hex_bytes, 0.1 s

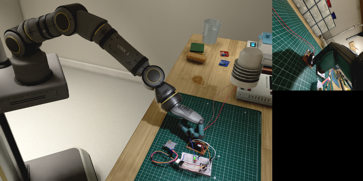R 167 531 503, 13 94 -33, 82 -29 -50, 0, tips 18 37 68, 15 39 104, 5 37 63. Camera 559, 0 58 82, 100 0 0

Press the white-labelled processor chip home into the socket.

8007EF800800800800FFF8008008008037F37FB800800800
